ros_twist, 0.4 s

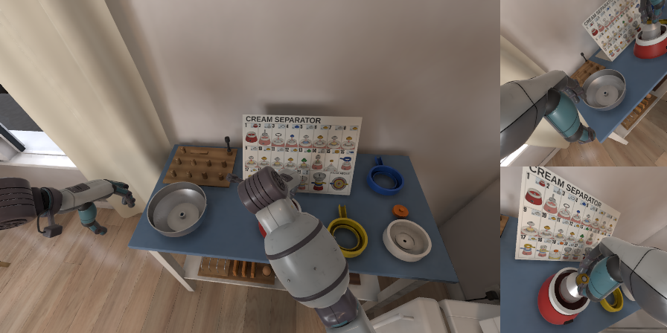R 548 -320 164, 3 -2 -100, 71 -70 4, 21, tips 18 37 153, 34 77 154, 9 80 154. L 520 170 220, 0 0 -100, -87 50 0, 76, tips 21 -9 153, 34 -106 154, 9 -106 154. Base. Camera 147 -222 810, 65 -1 -76, -8 -99 -6

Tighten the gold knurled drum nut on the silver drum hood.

right_twist: {linear: {x: -0.002, y: 0.000, z: 0.003}, angular: {x: 0.01, y: 0.03, z: 0.37}}
right_gripper: {position: 0.023}
right_thumb: {thumb_x: -0.020, thumb_y: -0.063, thumb_z: 0.018}
right_index: {index_x: 0.006, index_y: 0.029, index_z: 0.009}
right_middle: {middle_x: 0.002, middle_y: 0.034, middle_z: 0.013}
left_twist: {linear: {x: 0.000, y: 0.000, z: 0.000}, angular: {x: 0.00, y: 0.00, z: 0.00}}
left_gripper: {position: 0.077}
left_thumb: {thumb_x: 0.000, thumb_y: 0.000, thumb_z: 0.000}
left_index: {index_x: 0.000, index_y: 0.000, index_z: 0.000}
left_middle: {middle_x: 0.000, middle_y: 0.000, middle_z: 0.000}
cmd_vel: {linear: {x: 0.000, y: 0.000}, angular: {z: 0.000}}
